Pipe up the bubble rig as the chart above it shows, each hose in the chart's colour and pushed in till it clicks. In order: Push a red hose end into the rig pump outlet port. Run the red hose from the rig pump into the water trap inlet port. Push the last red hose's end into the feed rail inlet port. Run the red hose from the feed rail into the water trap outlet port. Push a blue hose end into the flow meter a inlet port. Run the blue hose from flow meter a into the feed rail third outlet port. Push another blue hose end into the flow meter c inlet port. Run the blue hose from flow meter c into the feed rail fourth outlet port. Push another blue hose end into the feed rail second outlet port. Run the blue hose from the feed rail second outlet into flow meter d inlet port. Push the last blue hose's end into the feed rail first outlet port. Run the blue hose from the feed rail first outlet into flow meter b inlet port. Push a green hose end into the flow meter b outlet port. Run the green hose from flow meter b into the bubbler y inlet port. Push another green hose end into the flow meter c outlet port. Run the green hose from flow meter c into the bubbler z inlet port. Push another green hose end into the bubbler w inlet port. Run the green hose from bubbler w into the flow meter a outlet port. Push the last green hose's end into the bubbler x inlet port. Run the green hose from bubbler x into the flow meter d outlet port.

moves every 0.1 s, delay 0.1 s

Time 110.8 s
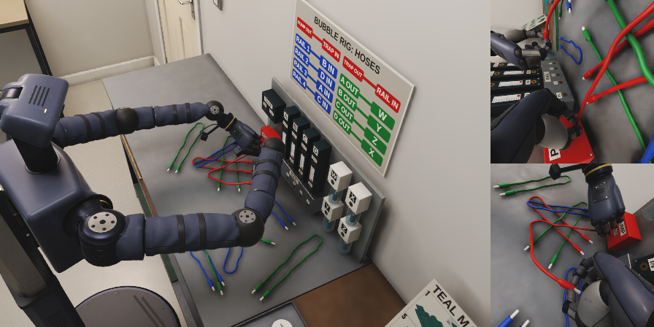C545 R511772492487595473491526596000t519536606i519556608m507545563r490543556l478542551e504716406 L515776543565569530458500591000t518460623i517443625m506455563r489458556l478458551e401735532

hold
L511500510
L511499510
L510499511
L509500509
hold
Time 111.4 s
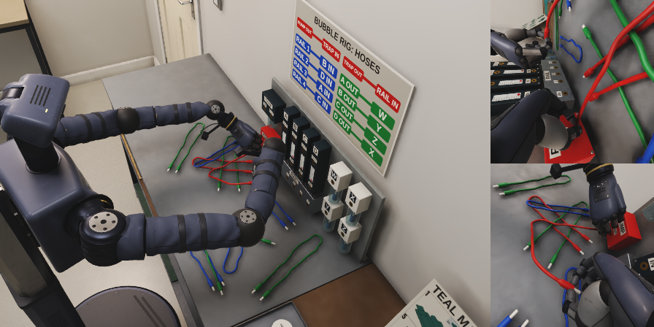C545 R512772492487595473491526596000t519536606i519556608m507545563r490543556l478542551e504716406 L515776543566569530458500591000t518460623i517443625m506455563r489458556l478458551e401735532

L508499509
hold
hold
hold
hold
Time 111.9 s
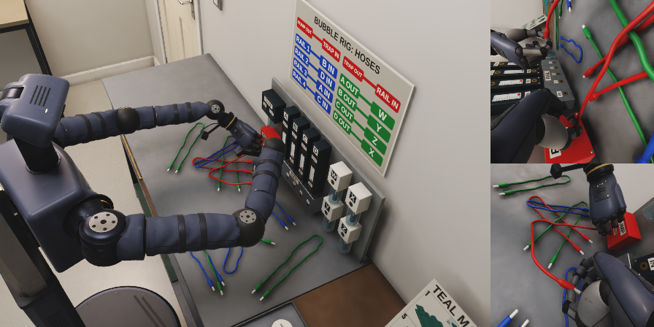C545 R512772492487595473491526596000t519536606i519556608m507545563r490543556l478542551e504716406 L515776543566569530458500591000t518460623i517443625m506455563r489458556l478458551e401735532

L502499505e496497506
L497499502t501470485i505531483m500501501r500500501l500500501
L495499501t499490495i502512494m500499504r500501504l500500503
L495499500t498508500i499495499m500501509r501502508l500501505
Lt498512501i498491500m500501505r500501505l501502506
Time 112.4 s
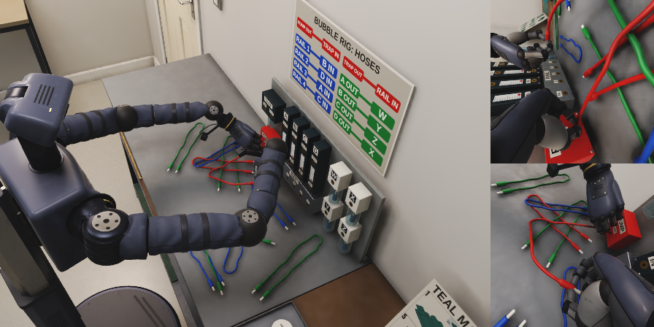C545 R513773493487595473491526596000t519536606i519556608m507545563r490543556l478542551e504716406 L514776543566568532457500590000t517460623i517442625m506455566r490458559l478459553e398735535

R498499500 L495497500t498513501i497491500m500500503r500500502
L493492499t499507501i499495501m500500502r500500502l501501503
R501500500 L491486496
L485478492i500501500m500500502r500500502
L477472488t500499500i500501500m500500502r500500502
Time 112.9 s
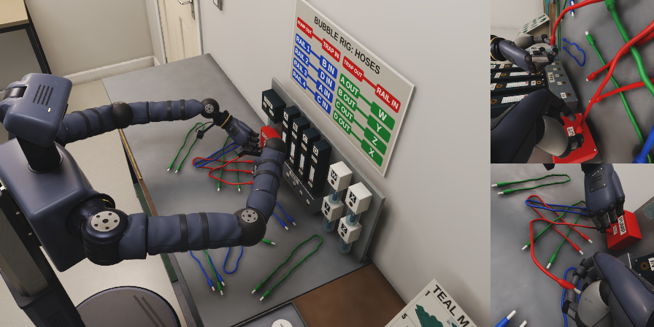C545 R512773493487595473490526596000t519536606i519556608m507545563r490543556l478542551e504716406 L511772542566568532456500590013t515473624i515434625m506456572r490459565l479461559e394734538

L469470485
L464470483
R499500500 L463470483e466483521
L464470483e468481518
L463472482
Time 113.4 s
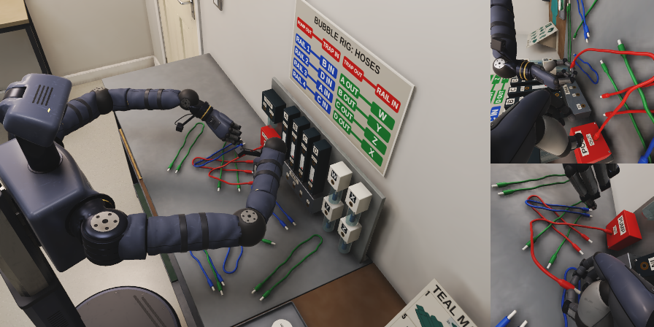C545 R512772493487595473490526596000t519536606i519556608m507545563r490543556l478542551e504716406 L493756534566568532456500590012t515472624i515434625m506456574r490459566l479461559e377727549

L462475481
L465482483
L470490486
L479496490
L486499493
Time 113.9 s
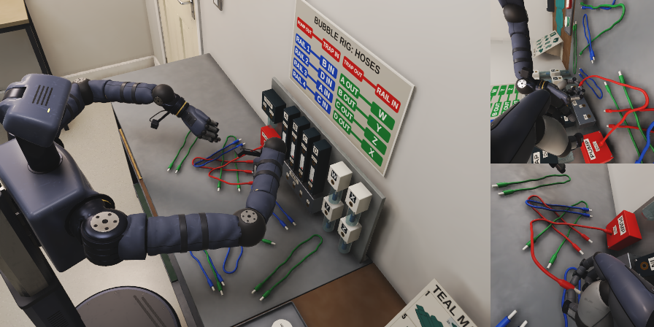C545 R512772493487595473491526596000t519536606i519556608m507545563r490543556l478542551e504716406 L475746525566568532456500590012t515472624i515434625m506456574r490459566l479461559e361722555

L493500497
hold
hold
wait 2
L500500499
L501501499
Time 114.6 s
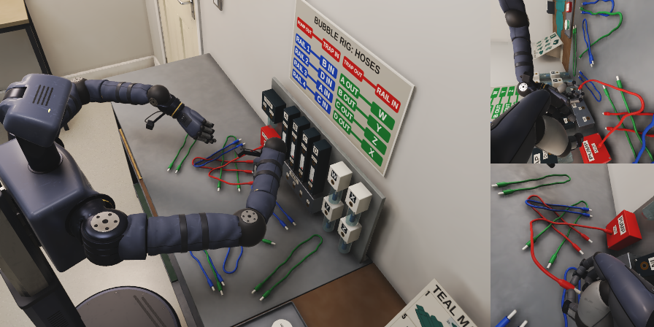C545 R512772493487595473491526596000t519536606i519556608m507545563r490543556l478542551e504716406 L473746524566568532456500590012t515472624i515434625m506456574r490459566l479461559e358722555

hold
hold
hold
R497500505501498500500 L500504503
R493499511502497500500 L500509507
R488499520503495501500 L500516512
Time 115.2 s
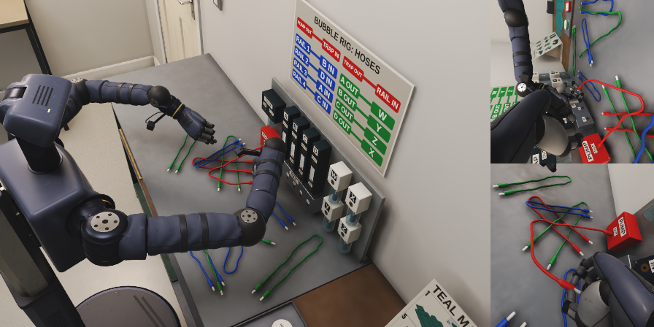C545 R511772494488596474489525596000t519536606i519556608m507545563r490543556l478542551e504716406 L473747524566568532456500590012t515472624i515434625m506456574r490459566l479461559e358722555

R484500527505494501500 L501520515
R480500533506492501500 L501522516
R478499537507491501500 L501520515
R476499540507491501500e488504531 L500516511
R476499540507491502500e486503533 L500510508
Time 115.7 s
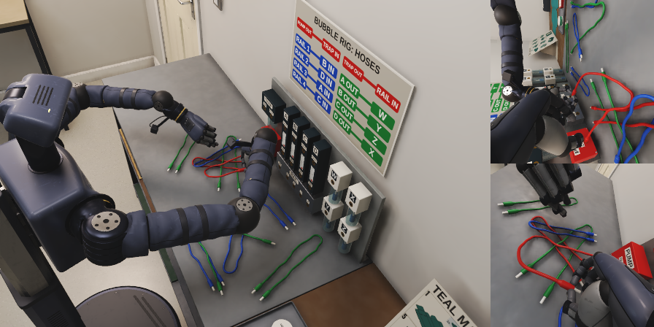C545 R500772513488598483474514596000t518536606i519556608m507545563r490543556l478542551e499719421 L474758532566568532457500590012t515472624i515434625m506456574r490459566l479461559e356727554

R476499540507491502500e484502535 L500505504
R477499539507491502500e481505535
R480499534506492502500e480505532
R484500527505493502500
R489500519504495501500
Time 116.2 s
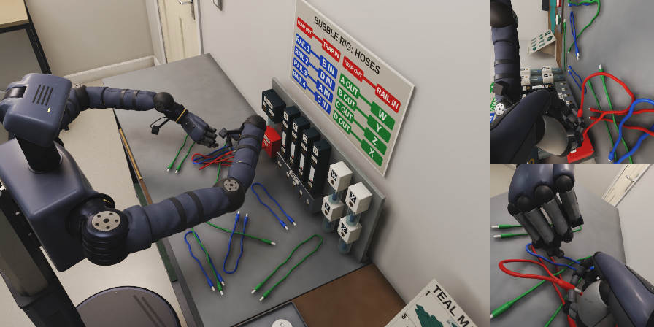C545 R490772531486599491460503592000t517536606i519556608m507545563r490543556l478542551e491721436 L474760534566568532456500590012t515472624i515434625m506456574r490459566l479461559e356728554

R493499512
R497499505501499500500
hold
R500500500t502513493i502487491r500500499
Rt501508496i501491494
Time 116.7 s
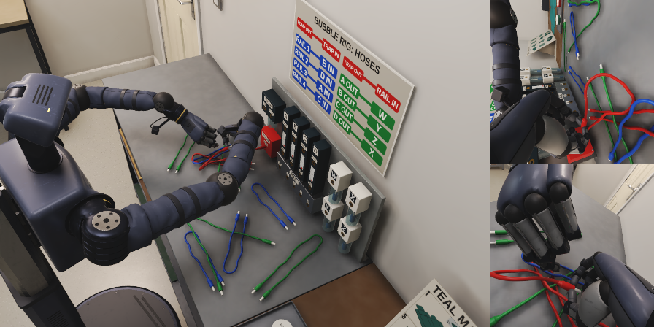C545 R487772535486599493456500590000t517536606i519556608m507545563r490543556l478542551e487721442 L474760533566568532456500590012t515472624i515434625m506456574r490459566l479461559e356728554

Rt502506498i501493496
hold
Rt502507497
L502501499500499500500
L506504497500498500500
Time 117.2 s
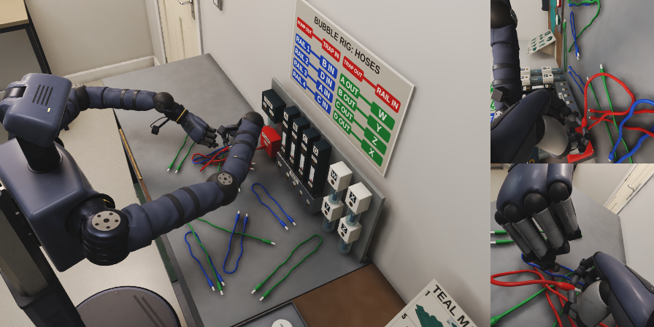C545 R487772535486599493456500590000t517535606i520556608m507545563r490543556l478542550e487721442 L474760533566568532456500590012t515472624i515434625m506456574r490459566l479461559e356728554

L512508495500496500500
L517511493500495499500
L517514494500495499500e516505496
L514515498500496500500
L509512501
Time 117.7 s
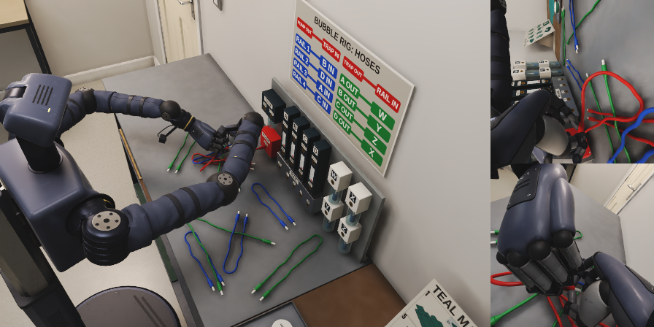C545 R487772535486599493456500590000t517535606i520556608m507545563r490543556l478542550e487721442 L481765531564568537450500586012t515472624i515434625m506456574r490459566l479461559e362730553

L505508501
L502504501
hold
Rt503507497
hold
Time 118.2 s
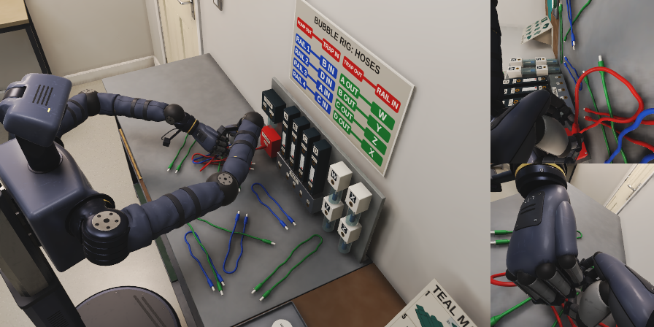C545 R487772535486599493456500590000t517535606i520556608m507545563r490543556l478542550e487721442 L483768532563568538449500586012t515472624i515434625m506456574r490459566l479461559e365731552

Li500501500
Lt500495500i500505500
L499500499
Lt500495500i500506500
Lt500496500i501506500
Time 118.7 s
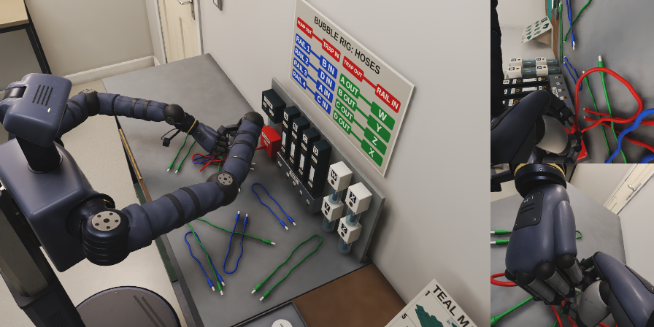C545 R487772535486599493456500590000t517535606i520556608m507545563r490543556l478542550e487721442 L483768532563568538449500586005t515468624i515439626m506456574r490459566l479461559e364731552

L500500500t500496500i501506500
Lt500498500i500501500
Lt501496499i501505498r500500499
Lt501492497i502510496m500500497r500500497l500500498
Lt501490497i502512496
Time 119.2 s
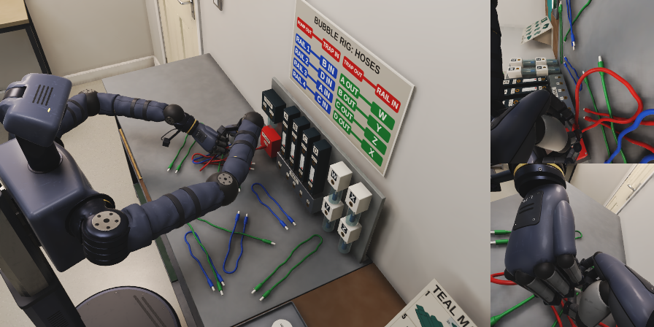C545 R487772535486599493456500590000t517535606i520556608m507545563r490543556l478542550e487721442 L483768532563568538449500586001t515465625i516442626m506456574r490459566l479461559e364731552

Lt501490496m500500497r500500497l501500497
Lm500500497r500500497
Lt501490497m500500497r500500497l501499498
Lm500500497r500500497l500500498
hold
Rt503507497 Lt501489497m500500497r500499497l500500498
hold
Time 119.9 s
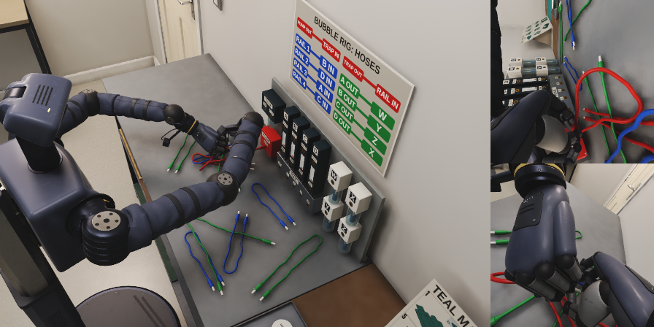C545 R487772535486599493456500590000t518535606i520556608m507545563r490543556l478542550e487721442 L483768532563568538449500586001t515465624i516443626m506456567r490459559l479460554e365731552

hold
Lt501487496i502513495m500499498r499499498l500499499
Lt503478491i504522490r499499499
Lt503473488i505527487r500499499l500499499
Lm500500499r500499499l500499499
Lt503473488
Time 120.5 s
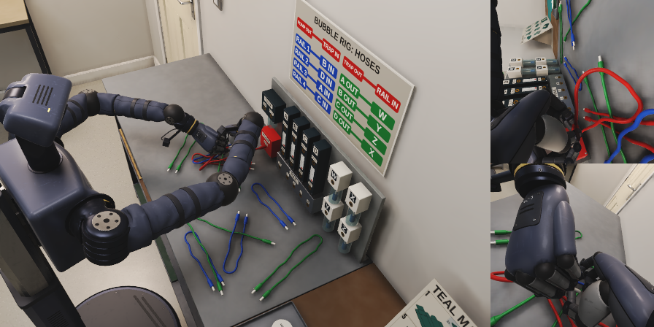C545 R487772535486599493456500590000t518535606i520556608m507545563r490543556l478542550e487721442 L483768532563568538449500586000t515464624i516444625m507455564r490458557l478459552e364731552

hold
Rt502505498i500495497
Rt501502499i500498499
Rt500499500i500501500
Rt500498500i500502500
Rt500496501i500503500
Rt500496501i500504500
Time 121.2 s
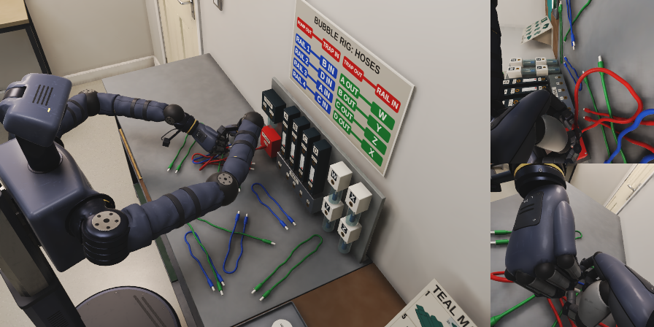C545 R487772535486599493456500590003t518533606i519557608m507545563r490543556l478542550e487721442 L483768532563568538449500586000t515464624i516444625m507455563r490457556l478458551e364731552

Rt500494501i499508500m500499505r500498504l500498503
Rt500498499m500499506r500499504l500499503
Rt500499499m500500506r500498507l501498506
Rm500500506r500499505l501499503
Ri499500500m500500505r500500504l500500502
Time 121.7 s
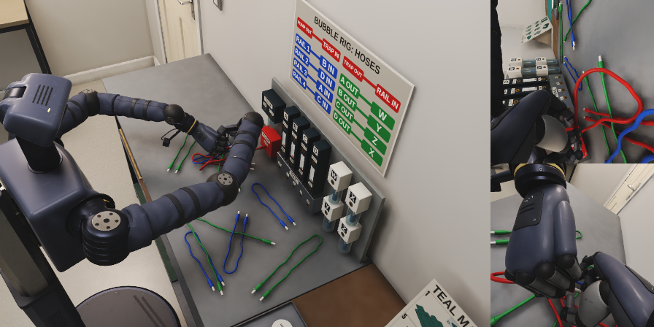C545 R487772535486599493456500590012t518528607i518566608m507544569r490541560l478540554e487721442 L483768532563568538449500586000t515464624i516443625m507455563r490457556l478458551e365731552

Rr500500502l500500502
R500499500m500500502r500500502
R502493501
R504486501r500500501l500500502
R507477499
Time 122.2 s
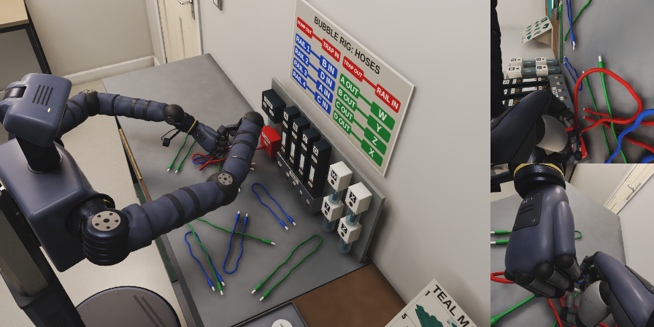C545 R487771536486599493456500590012t518528606i517566608m507544574r490540565l478539558e487721443 L483768532563568538449500586000t515464624i516443625m507455563r490457556l478458551e365731552

R511473493501500498500
R516478477503500494500e524491468
R519487460504500491500l501500500e534493447 L500499500
R521489453506500490500 L503494500
R521483456507498490500 L505487501501501500500
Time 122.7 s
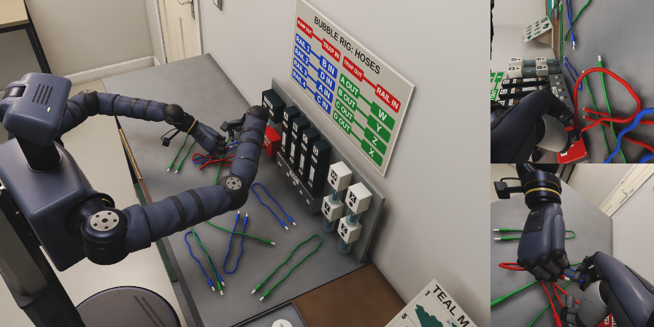C545 R494760527494600497456500590012t518528606i517566608m507544574r490540566l478539559e496716431 L483768532563568537449500586000t515464624i516443625m507455563r490457556l478458551e364731552

R520473467510496490500 L507479504500502500500
R519463480512494491500 L510473508500502500500
R517457491513492492500 L513466509500502500500
R517454497514492493500 L516460509500503500500
R517453500515492494500e502491489 L517457509500503500500
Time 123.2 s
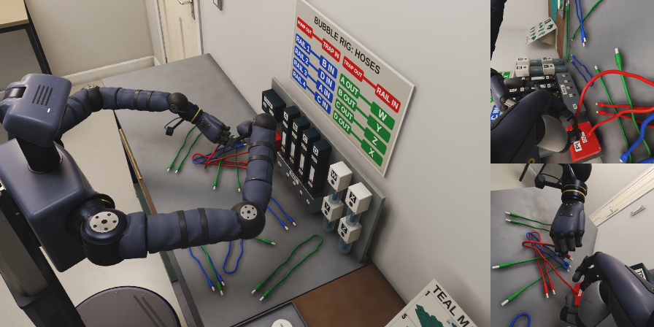C545 R506744513511598517449491585012t518528606i517566608m507544574r490540566l479539559e504712409 L487756534564568536451500587000t515464624i516443625m507455563r490457556l478458551e369726552

R517452500516493494500e502491491 L517459509500503500500
R517452501516493495500e501493494 L521463512500503500500
R517454500515494496500e501494499 L526470514
R515460501513495497500e500496501 L528481514500501500500
R512468501511496498500e500496502 L527492513
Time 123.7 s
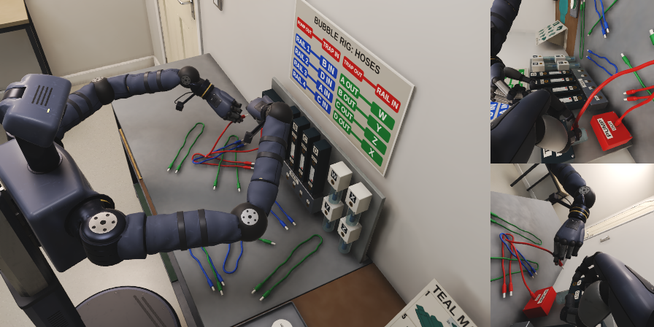C545 R515718514516587546437474573012t518528606i517566608m507544574r490540566l479539559e505708405 L498736540566568532456500590000t515464624i516443625m507455563r490457556l478458551e381717550

R508478500508497499500 L520499509
R505485500505499499500 L512501506500500500500
R502492500503500499500 L505500503
L501500501
hold
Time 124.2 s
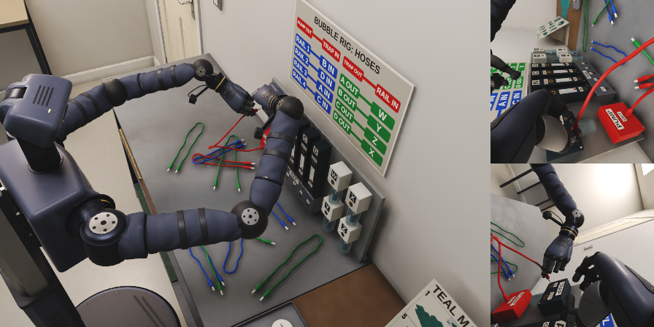C545 R520707514516580558433466566012t518528606i517566608m507544574r490540566l479539559e505707405 L508735545566568532457500590000t515464624i516443625m507455563r490457556l478458551e391715545

hold
L503502501
L505503502
L506502502
L506500503
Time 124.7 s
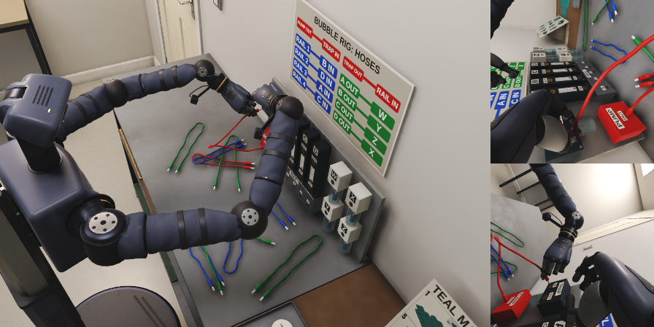C545 R520707514517580558433466566012t518528606i517566608m507544574r490540566l479539559e505707405 L510736546566568532456500590000t515464624i516443625m507455563r490457556l478458551e393715544

L505499502
L504499502
L503500502
L503500501
L502500501
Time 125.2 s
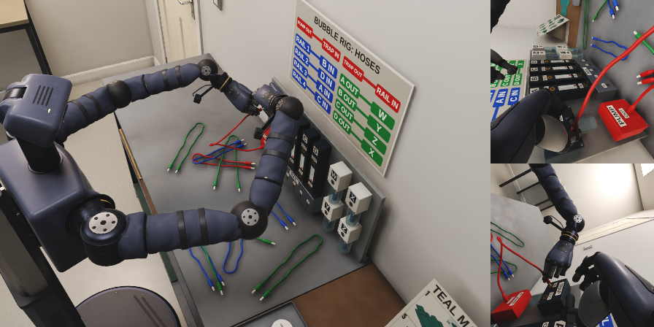C545 R520707514517580558433466566012t518528606i517566608m507544574r490540566l479539559e505707405 L512735547566568532456500590000t515464624i516443625m507455563r490457556l478458551e395715542

L501499501
L501499501
Lt504474489
hold
hold
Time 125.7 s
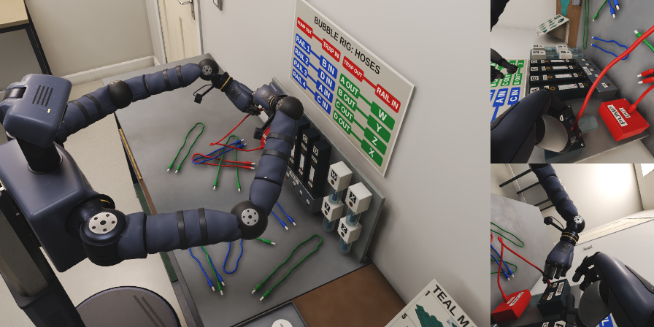C545 R520707514517580558433466566012t518528606i517566608m507544574r490540566l479539559e505707405 L512735547566568532457500590000t515464624i516444625m507455563r490457556l478458551e396715542

L500499502t505469485i507531483
L501498503t505468484i507532482
L502499503
L503499503
L504500503
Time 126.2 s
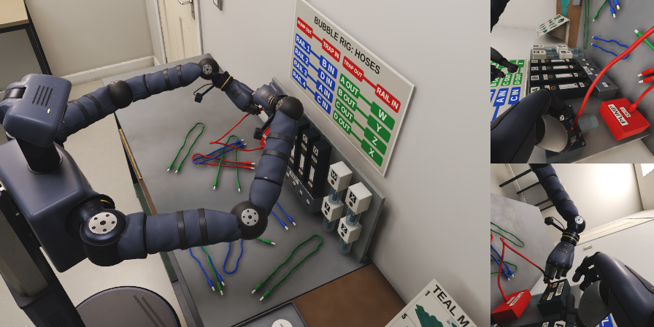C545 R519707514517580558433466566012t518528606i517566608m507544574r490540566l479539559e505707405 L513735547566568532457500590000t516463624i516444625m507455563r490457556l478458551e397714541

L505500504
L506500505
L505500504
hold
hold
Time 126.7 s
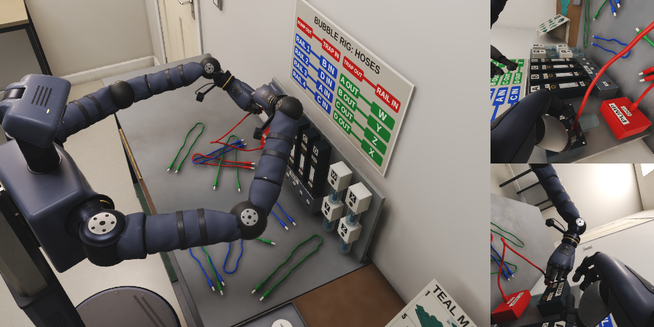C545 R519706514517580558433466566012t518528606i517566608m507544574r490540566l479539559e505707405 L514735547566568531457500590000t517463624i516444625m507455563r490457556l478458551e399714540

hold
L501501503t501483494i503518493
L499501501t499500500i500501500
L499501501t500501500i500499500
L499500501t501502500i500498500
L499500500t501503499i500497499
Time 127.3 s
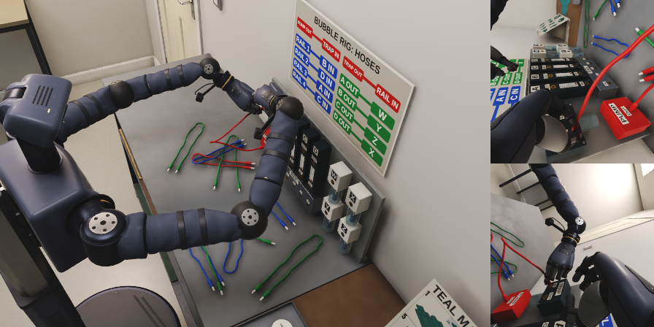C545 R520707514517580558433466566012t518528606i517566608m507544574r490540566l479539559e505707405 L513735548566568532457500590003t516466624i516441626m507455563r490457556l478458551e398714541

L499499499t500506500i499495500m500500502r500501502l500501501
L497496498t499505500i499494499m500501506r500503503l500500503
L495492497i500496500m500501504r500502506l500501504
L494490496i500499500m500502505r500501504e494491506
L495490497m500501504l501502504e493491505
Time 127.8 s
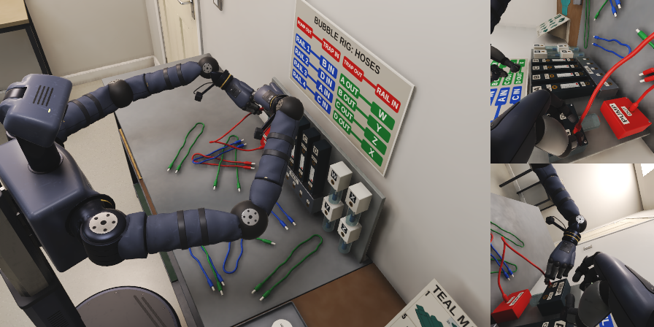C545 R520707514517580558433466566012t518528606i517566608m507544574r490540566l479539559e505707405 L512733547566568532456500590011t516471624i515435625m507456568r490460560l478459554e396714542

L497493498m500501504r500500502e496497502
R500500500 Lt499500501r500500502l501501503
Lm500500502r500500502
Lr500500502
Lt500499500m499499502r500500502l500500501
